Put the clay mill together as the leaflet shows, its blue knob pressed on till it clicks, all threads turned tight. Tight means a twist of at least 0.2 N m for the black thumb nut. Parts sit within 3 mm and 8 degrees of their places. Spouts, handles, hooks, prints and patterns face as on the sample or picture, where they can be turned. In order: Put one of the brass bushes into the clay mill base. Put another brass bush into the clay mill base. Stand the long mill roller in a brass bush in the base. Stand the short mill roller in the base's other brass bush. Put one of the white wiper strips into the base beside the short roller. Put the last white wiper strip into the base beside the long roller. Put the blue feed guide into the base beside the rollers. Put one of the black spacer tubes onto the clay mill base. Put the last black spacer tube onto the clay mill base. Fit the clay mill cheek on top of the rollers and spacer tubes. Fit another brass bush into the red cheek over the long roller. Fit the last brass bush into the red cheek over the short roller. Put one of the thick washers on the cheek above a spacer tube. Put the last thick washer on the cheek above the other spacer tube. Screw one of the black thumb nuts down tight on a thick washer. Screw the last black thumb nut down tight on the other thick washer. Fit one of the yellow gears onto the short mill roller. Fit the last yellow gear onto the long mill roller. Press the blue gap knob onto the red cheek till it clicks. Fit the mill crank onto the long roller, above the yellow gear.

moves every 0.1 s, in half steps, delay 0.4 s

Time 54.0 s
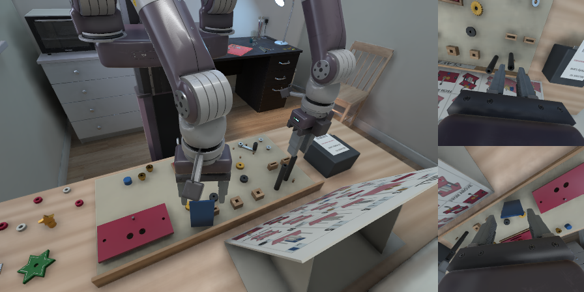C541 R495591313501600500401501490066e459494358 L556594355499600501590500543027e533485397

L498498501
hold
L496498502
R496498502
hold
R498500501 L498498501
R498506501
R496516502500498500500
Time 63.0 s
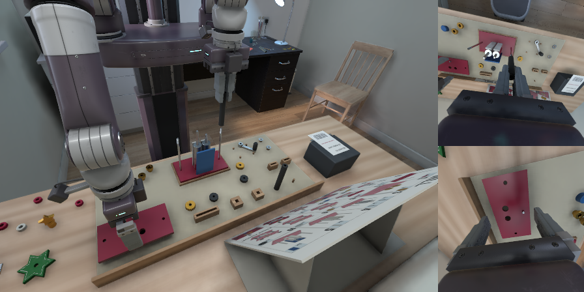C541 R455610307500600500457500590094e439499348 L503564371500600500590500543014e500451414

R502498504
hold
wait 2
L501506502
L500512500
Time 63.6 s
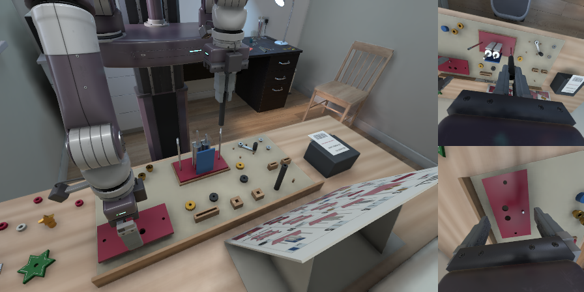C541 R455610307500600500457501590094e439499348 L503564372500600500590500543014e500451414

L500512500
L499508503
L500508504
L500510504
L501516502
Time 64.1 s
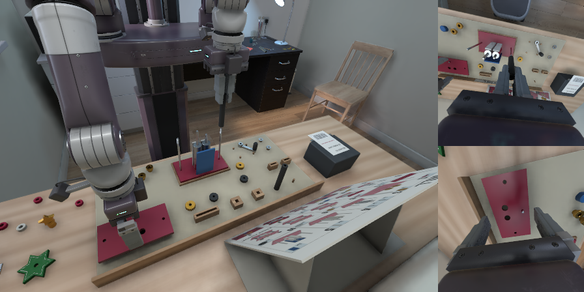C541 R455610308500600499457501590094e439499348 L503566371500600500590500543014e500452413

L501524502
L501536502
L501548502
L499552503
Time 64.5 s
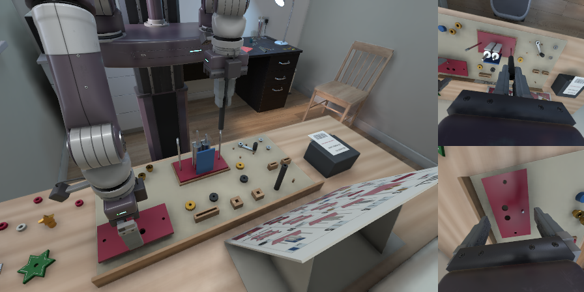C541 R455610308500600499457501590094e439499348 L503568372500600500590500543014e501453412

L499552503
L500552504
L501552502
L501552502
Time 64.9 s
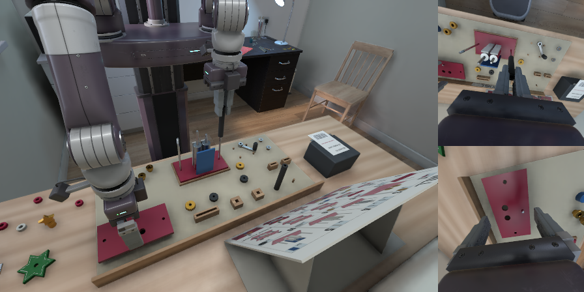C541 R455610307500600499457501590094e439499348 L503576372500600501590500543014e501458407

L501550502
L501540502
L499530503
L499520503
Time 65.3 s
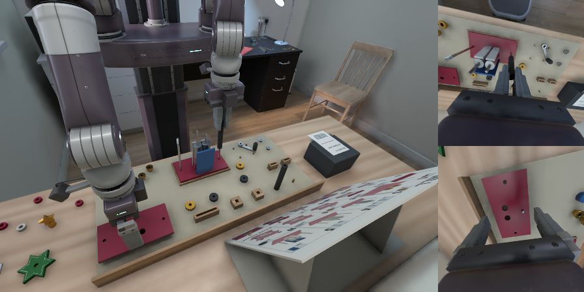C541 R455610307500600499457501590094e439499348 L503588372500600501590500543014e501467400

L499514503
hold
L501500502
hold
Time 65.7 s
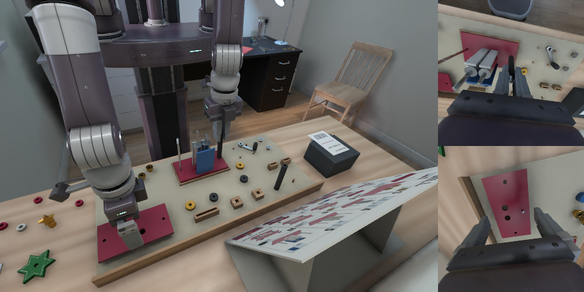C541 R455610307500600499457501590094e439499348 L503598372500600500590500543014e502474396

hold
L501500502499500498514
hold
R501498502
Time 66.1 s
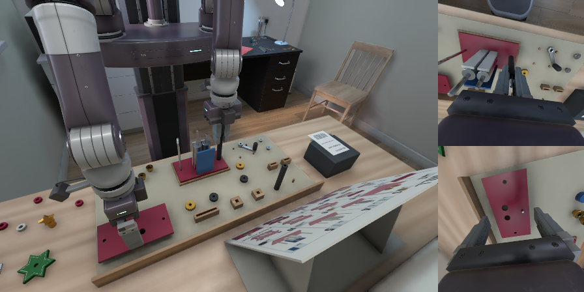C541 R455610308500600499457501590094e439499348 L503599372500600500590500543014e502476395

hold
L499490503
L499478503
L501456502
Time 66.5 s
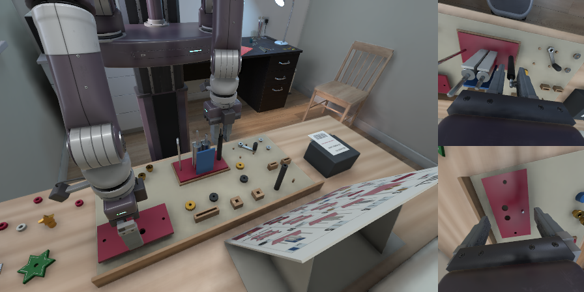C541 R455610307500600500457501590094e439499348 L503600372500600500590500543028e502476395

L503428503
L517412495
L537414484
L560438467
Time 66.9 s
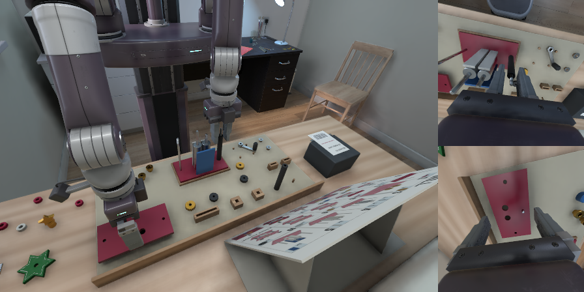C541 R455610307500600500457501590094e439499348 L503598372500600500590500543028e501474396

L580476454
L591512449
L593532448500500500500
L589540450
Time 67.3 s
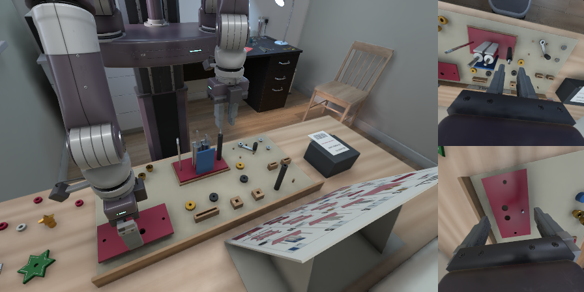C541 R455610308500600500457501590094e439499348 L506581370500600499590500543028e503462404

L588544452
L583542455
R499498503 L573538462
L557534471
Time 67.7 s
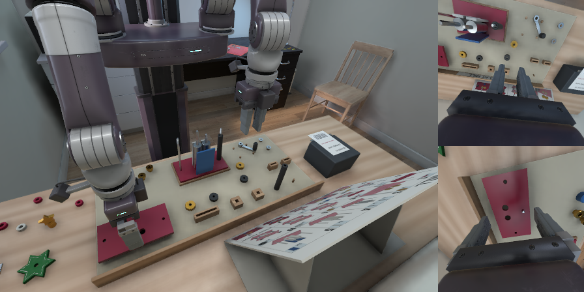C541 R456610307500600499457501590094e439499348 L524581358500600500590500543028e514468400

L537526479
L519514489
hold
hold
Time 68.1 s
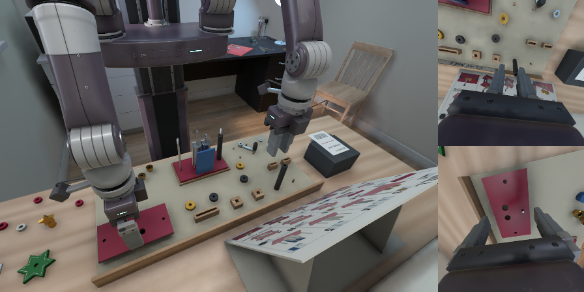C541 R455610307500600499457501590094e439499348 L541590348499600501590500543028e524482394

L499500503500500500500
hold
hold
L499506503
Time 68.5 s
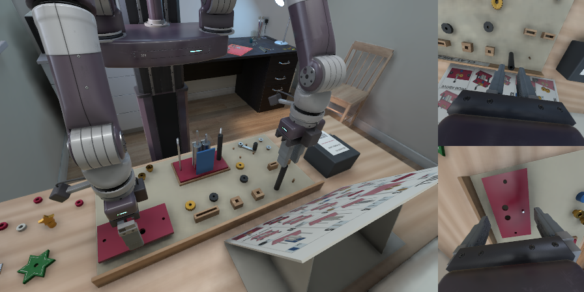C541 R455610307500600499457501590094e439499348 L547594345500600500590500543028e527488392

L500516504
L500528504
L499536503
L499534503
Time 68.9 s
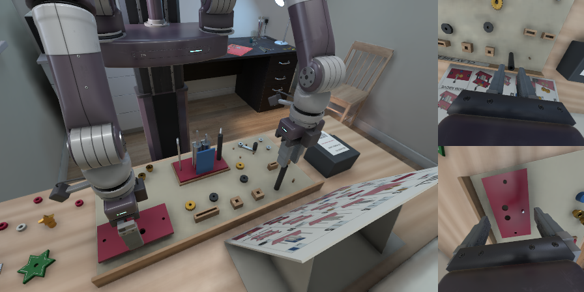C541 R455610307500600500457501590094e439499348 L547594345500600500590500543028e527488392

L499522503
L501508502
L499502503
hold
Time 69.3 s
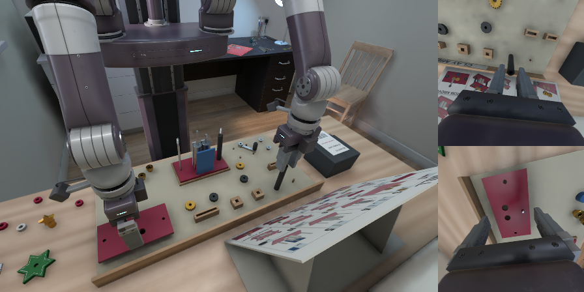C541 R455610307500600499457501590094e439499348 L547600345500600500590500543028e528493391

hold
L499498503500500500472
hold
hold
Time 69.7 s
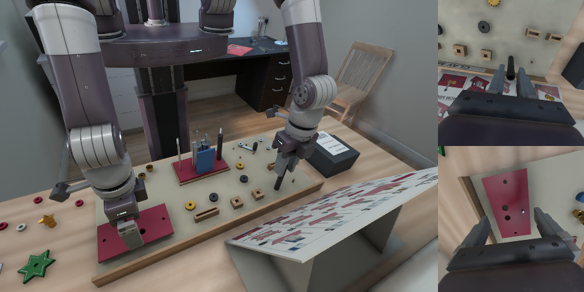C541 R455610307500600499457501590094e439499348 L547604345500600500590500543028e528495390

hold
L499492503
L499480503
L496462502
L493442503
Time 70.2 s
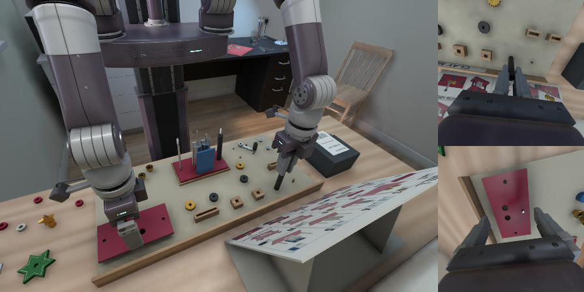C541 R455610307500600500457501590094e439499348 L547604345500600500590500543015e528495390

L481426506
L466414508
L448412510
L431420513
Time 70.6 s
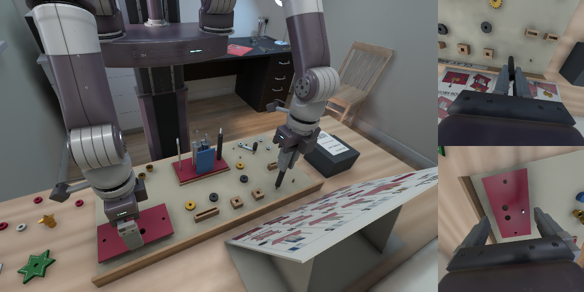C541 R456610307500600500457501590094e439499348 L546598345500600500590500543015e527492391

L417436515
L409448516
L404456516
L401460517
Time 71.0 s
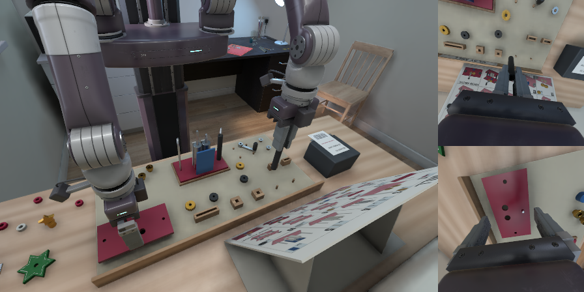C541 R455610307500600500457500590094e439499348 L538580347500600500590500543015e522477395

L401464519
L401464517
L402464517
L401464517
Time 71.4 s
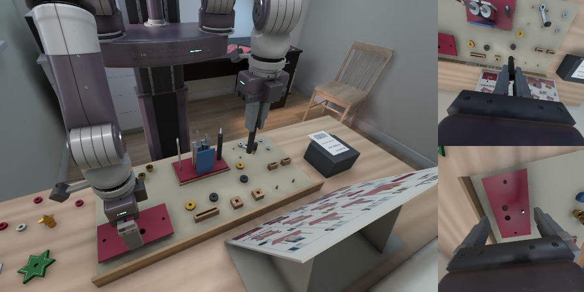C541 R455610307500600500457500590094e439499348 L519570350500600500590500543015e510465400

L399468518
L399476518
L409494516
L428518514
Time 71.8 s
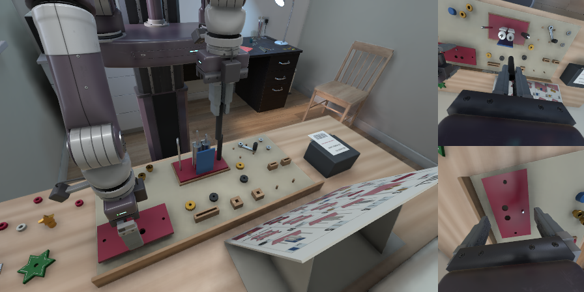C541 R455610307500600500457501590094e439499348 L498562353500600500590500543015e499458405

L452532510
L476532506
L493522503
hold
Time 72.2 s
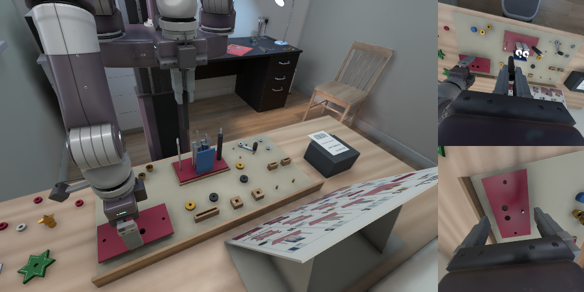C541 R455610307500600500457501590094e439499348 L478559357501600500590499543015e489455409

hold
hold
hold
hold
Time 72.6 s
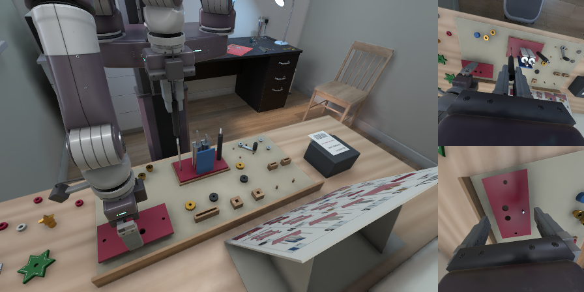C541 R455610307500600500457501590094e439499348 L473565357500600501590500543015e485459406

L503498503
hold
hold
hold
R500506504 L502506504
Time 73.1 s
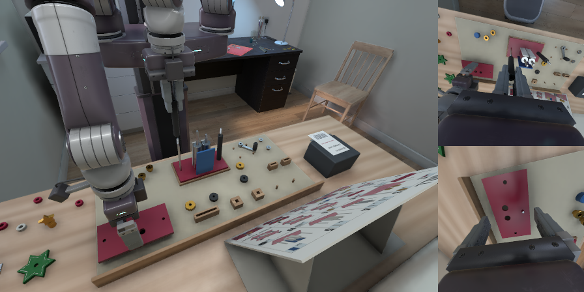C541 R455610307500600500457501590094e439499348 L473565357500600500590500543015e485459406

R500516504 L502512504
R501528502 L501512502
R501534502 L501510502
R502530504 L500512504
R501518502 L500514504
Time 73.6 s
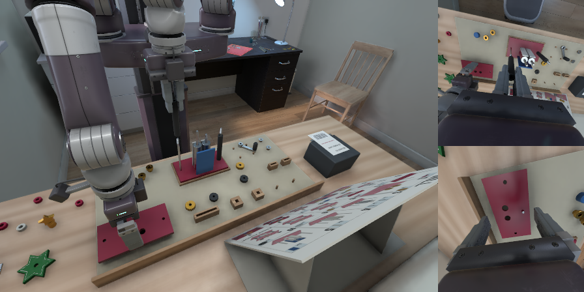C541 R455611308500600500457501590094e439499348 L473566358500600500590500543015e485459406

R499508503 L502526504
L501538502
L501550502
R501498502500498500500 L502556504
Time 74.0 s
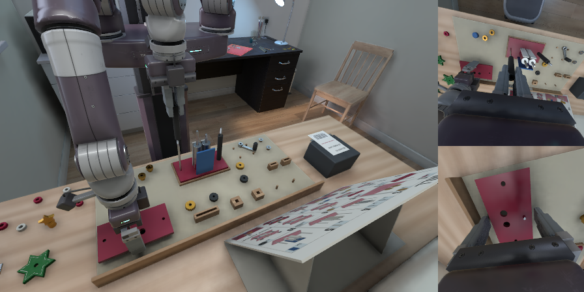C541 R455617308500600500457500590094e440505347 L473569358500600500590500543015e485460405

L502558504
R502498504500500500500 L501558502
L501558502
L501556502
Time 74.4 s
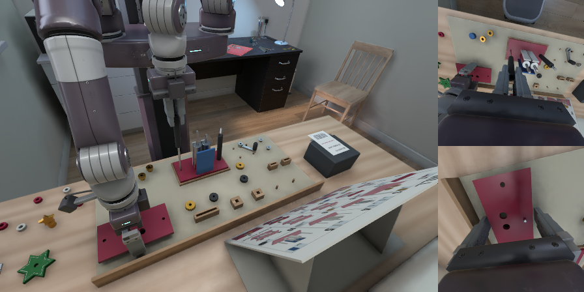C541 R455619308500600500457501590094e440506347 L473577358500600501590500543015e484465401

L500548504
L500540504
L502526504
L502516504
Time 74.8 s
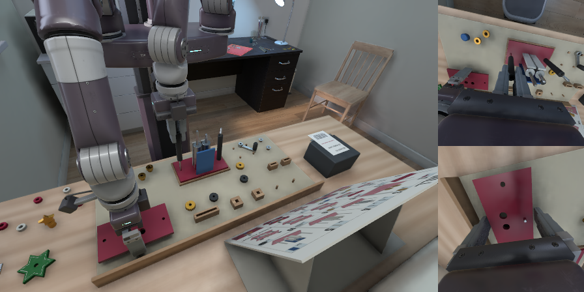C541 R455619308500600500456500590094e440506347 L473590358500600501590500543015e483474396

hold
hold
hold
hold
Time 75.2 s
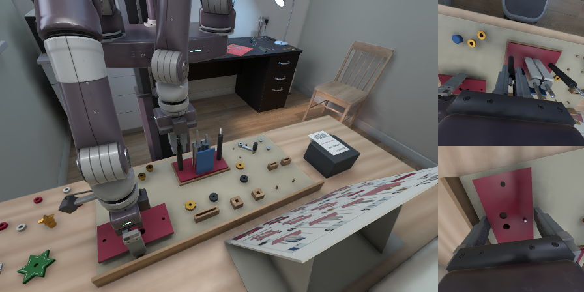C541 R455619308500600500456500590094e440506347 L473599358500600500590500543015e482481393

R501496502500500500460 L501500502500500500513
R501496502500500500460
R501498502500500500460 L501498502
R501498502500500500490
R501498502500500500490 L501490502
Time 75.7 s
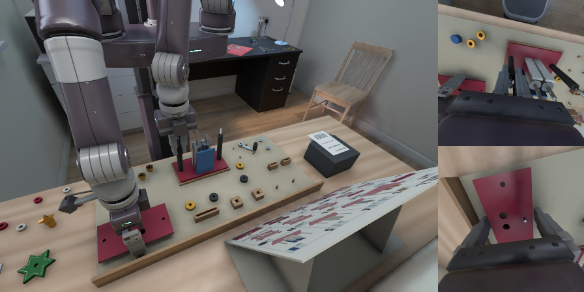C541 R455619308500600500456500590094e440506347 L473600358500600500590500543019e482482392

R501498502500500500490 L501478502
R501490502 L502454504
R501478502 L502426504
R502456504 L508408509
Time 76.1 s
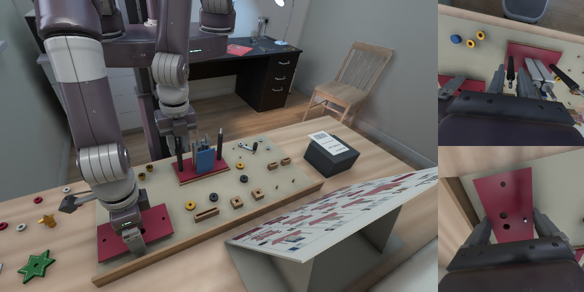C541 R455619308500600500456500590086e440507347 L473600358500600500590500543028e482482392

R502434505 L521400519
R507414512 L543418533
R512402523 L569450548
R522400541 L587488558
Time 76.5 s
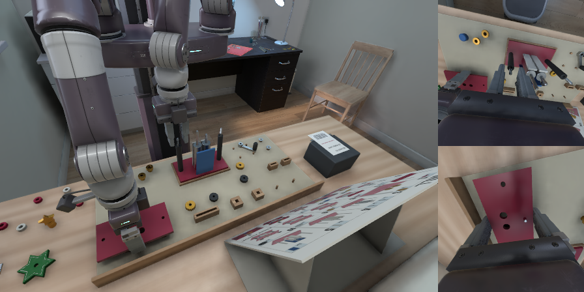C541 R455616307501600500456500590086e440505347 L474588358500600500590500543028e483474396

R533408555 L592518560
R541426569 L589536559
R549440581 L589542559
R552454589 L587542560
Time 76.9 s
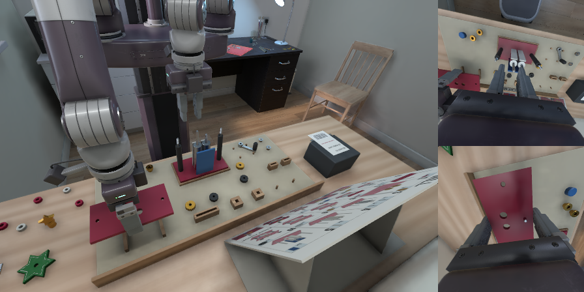C541 R457598311501600499456501590086e439490351 L485574365499600500590501543028e489460405

R552460593 L588544562
R553464595 L588544562
R555464596 L587542560
R554468594 L587544558
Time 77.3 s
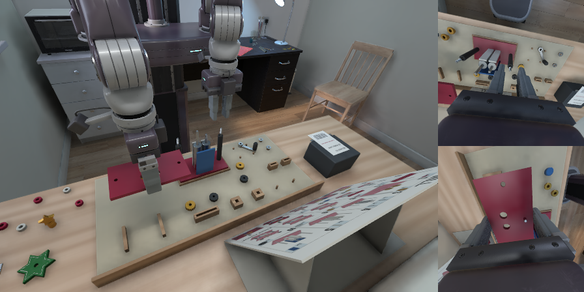C541 R466584326500600499456501590086e443474362 L503581377499600500590501543028e500460407

R554472594 L585546559
R549486588 L581554554
R543506577 L575566552
R530522553 L561572543
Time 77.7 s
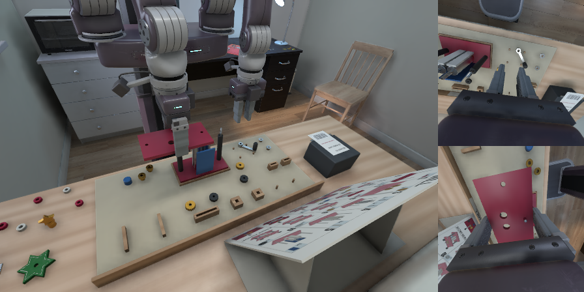C541 R478577345500600499456501590086e449465375 L522591389499600500590501543028e514465407

R515528528 L542576530
R502522510 L522564516
L508548508
L499526503
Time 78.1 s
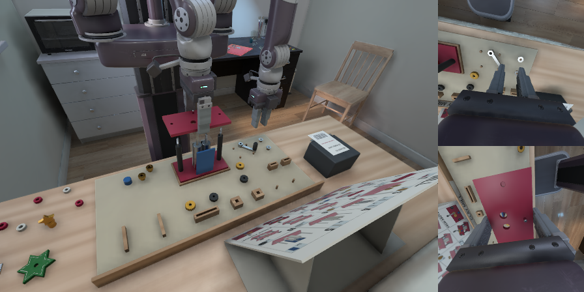C541 R488576363500600500456501590086e454462386 L539603400499600501590501543028e531475409

L496510502
hold
hold
hold
